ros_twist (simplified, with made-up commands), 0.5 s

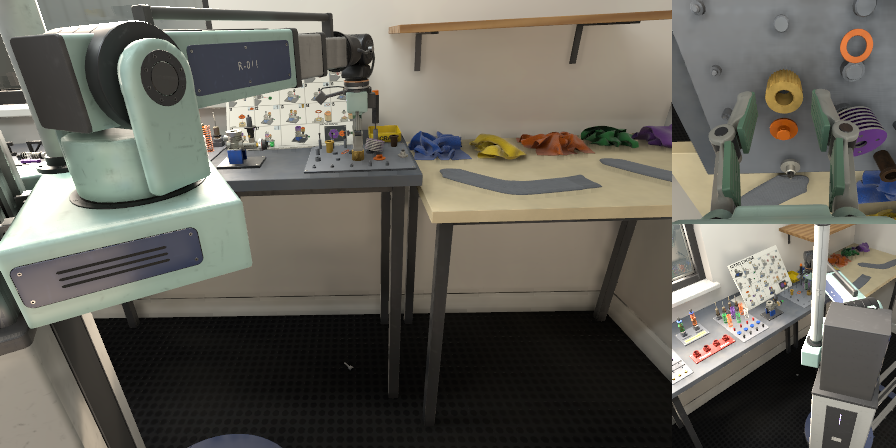R 572 353 902, 0 0 -100, 48 88 0, 46. Base. Camera 68 -543 1161, 39 81 -44, 89 -45 -5

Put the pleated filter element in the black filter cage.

twist: {linear: {x: 0.000, y: 0.000, z: -0.034}, angular: {x: 0.00, y: 0.00, z: 0.00}}
gripper: {position: 0.046}
cmd_vel: {linear: {x: 0.000, y: 0.000}, angular: {z: 0.000}}
